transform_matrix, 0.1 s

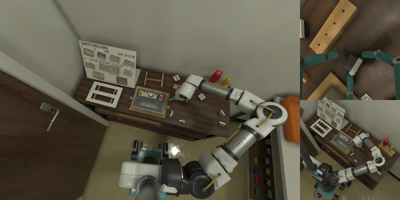R 565 -174 21, 29 0 -96, -96 -2 -29, 62, tips 0 -38 200, 32 19 199, -32 19 200. Base. Camera 162 -3 953, 36 4 -93, 9 -100 0
matrix: 0.017 -0.957 0.290 0.565 -1.000 -0.017 0.004 -0.174 0.001 -0.290 -0.957 0.021; gripper: 0.062; thumb: 0.000 -0.038 0.200; index: 0.032 0.019 0.199; middle: -0.032 0.019 0.200
base: 0.000 0.000 0.000

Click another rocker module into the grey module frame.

matrix: 0.105 -0.954 0.283 0.565 -0.994 -0.108 0.004 -0.174 0.026 -0.281 -0.959 0.034; gripper: 0.063; index: 0.033 0.019 0.199; middle: -0.033 0.019 0.200
